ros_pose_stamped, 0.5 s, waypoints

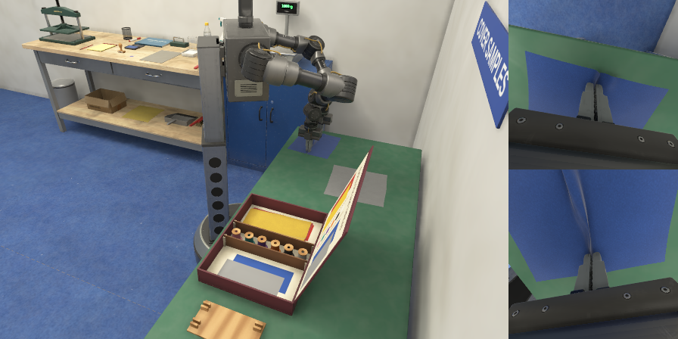R 365 -46 813, 0 0 -100, 85 -53 0, 2. L 465 116 814, 0 0 -100, 85 -53 0, 2. Base. Camera -81 -1604 1752, 9 83 -56, 99 -10 0
right_pose: {position: {x: 0.3653, y: -0.0456, z: 0.8132}, orientation: {x: -0.874, y: -0.487, z: -0.002, w: 0.000}}
right_gripper: {position: 0.0019}
left_pose: {position: {x: 0.4654, y: 0.1155, z: 0.8136}, orientation: {x: -0.873, y: -0.487, z: 0.000, w: 0.001}}
left_gripper: {position: 0.0019}
base: {forward: 0.0000, left: 0.0000, turn_left: 0.000}

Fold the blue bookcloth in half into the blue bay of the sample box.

right_pose: {position: {x: 0.3660, y: -0.0453, z: 0.8406}, orientation: {x: -0.873, y: -0.487, z: -0.001, w: 0.001}}
right_gripper: {position: 0.0010}
left_pose: {position: {x: 0.4659, y: 0.1147, z: 0.8426}, orientation: {x: -0.873, y: -0.487, z: 0.000, w: 0.001}}
left_gripper: {position: 0.0000}
base: {forward: -0.0003, left: 0.0000, turn_left: 0.001}
